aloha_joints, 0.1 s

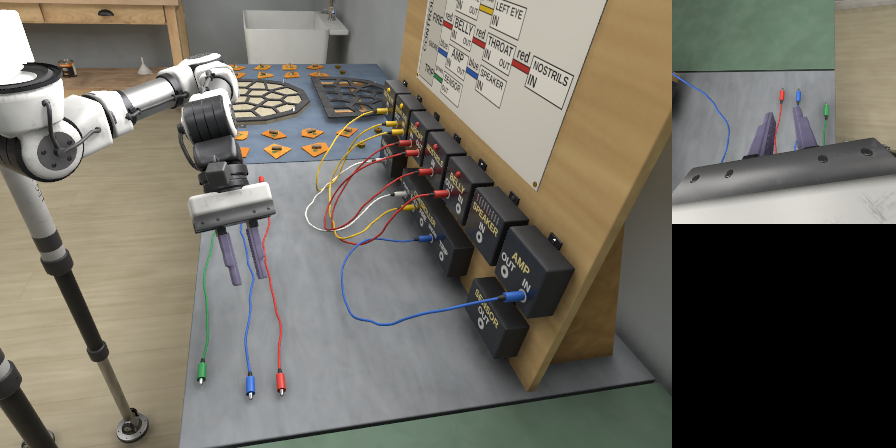R joints -52 92 77 142 -89 -58 -18, 557 -236 149, 17 -62 -76, -97 -25 -1, 25. Torso joints 623. Base. Camera 574 -711 574, 18 79 -58, 98 -19 5
[-0.900, 1.599, 1.347, 2.474, -1.549, -1.016, -0.320, 0.23, 0.623, 0.000, 0.000, 0.000]

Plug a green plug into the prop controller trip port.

[-0.847, 1.558, 1.427, 2.495, -1.553, -0.978, -0.197, 0.23, 0.621, 0.000, 0.000, 0.000]
